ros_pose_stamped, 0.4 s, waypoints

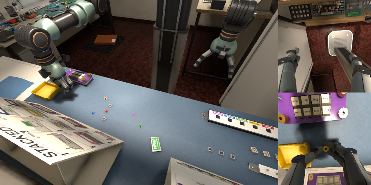R 496 -319 37, 0 0 -100, 5 100 0, 6, tips 0 -11 145, 12 12 146, -12 12 146. L 173 263 62, -1 -1 -100, -13 -99 1, 126, tips 0 75 145, 12 -74 147, -12 -74 147. Base. Camera 757 152 471, -61 -27 -75, -37 93 -3
right_pose: {position: {x: 0.4957, y: -0.3189, z: 0.0371}, orientation: {x: -0.027, y: -1.000, z: 0.000, w: 0.001}}
right_gripper: {position: 0.0064}
right_thumb: {thumb_x: 0.0000, thumb_y: -0.0114, thumb_z: 0.1448}
right_index: {index_x: 0.0115, index_y: 0.0122, index_z: 0.1461}
right_middle: {middle_x: -0.0115, middle_y: 0.0119, middle_z: 0.1464}
left_pose: {position: {x: 0.1728, y: 0.2630, z: 0.0622}, orientation: {x: 0.998, y: -0.066, z: -0.003, w: 0.004}}
left_gripper: {position: 0.1261}
left_thumb: {thumb_x: 0.0000, thumb_y: 0.0752, thumb_z: 0.1454}
left_index: {index_x: 0.0115, index_y: -0.0741, index_z: 0.1465}
left_middle: {middle_x: -0.0115, middle_y: -0.0741, middle_z: 0.1465}
base: {forward: 0.0000, left: 0.0000, turn_left: 0.000}

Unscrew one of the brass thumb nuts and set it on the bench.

right_pose: {position: {x: 0.4960, y: -0.3184, z: 0.0183}, orientation: {x: -0.025, y: -1.000, z: -0.001, w: -0.002}}
right_gripper: {position: 0.0000}
right_thumb: {thumb_x: 0.0000, thumb_y: -0.0034, thumb_z: 0.1416}
right_index: {index_x: 0.0115, index_y: 0.0062, index_z: 0.1441}
right_middle: {middle_x: -0.0115, middle_y: 0.0039, middle_z: 0.1434}
left_pose: {position: {x: 0.1733, y: 0.2631, z: 0.0621}, orientation: {x: 0.998, y: -0.066, z: -0.003, w: 0.003}}
base: {forward: -0.0001, left: 0.0000, turn_left: 0.000}
